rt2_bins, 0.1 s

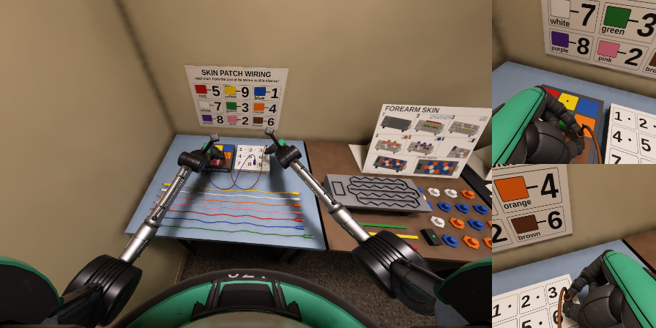R 610 -97 87, 40 50 -77, 78 -63 0, 0, tips 14 37 124, 16 58 126, 7 45 63, -10 43 56, -22 42 51. L 579 104 88, 32 -56 -76, -87 -50 0, 0, tips 13 -37 124, 16 -58 125, 7 -45 64, -10 -43 57, -22 -42 51. Base. Head 0 49. Camera 90 0 617, 64 0 -77, 0 -100 0

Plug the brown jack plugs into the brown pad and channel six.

0 128 128 127 128 128 128 255 128 125 129 127 131 129 128 128 128 128 128 128 128 128 128 128 128 127 128 128 128 255 128 130 129 127 126 129 128 128 128 128 128 128 128 128 128 128 128 128 128 128
